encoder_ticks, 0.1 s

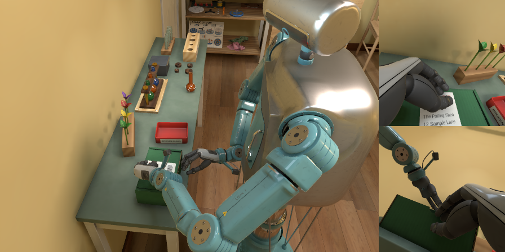R joints 20 27 -91 85 83 66 -35, 350 -13 65, 72 53 -46, 53 1 85, 15, tips 15 32 125, 21 62 126, 4 62 126. L joints 48 34 -81 91 13 -22 123, 494 12 108, 4 -84 -54, -97 -15 17, 13, tips 15 -33 125, 21 -60 126, 5 -62 126. Torso joints 435. Base. Camera 234 720 962, 11 -74 -67, -99 -14 0
2272,2355,1009,3021,2989,2798,1651,15,15,32,125,21,62,126,4,62,126,2593,2431,1121,3078,2193,1803,3449,13,15,-33,125,21,-60,126,5,-62,126,435,0,0,2048

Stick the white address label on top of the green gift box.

2276,2332,1006,2958,2969,2804,1697,15,15,31,125,20,61,125,4,62,126,2584,2435,1120,3090,2186,1795,3454,12,15,-33,125,21,-60,126,4,-60,126,435,0,0,2048
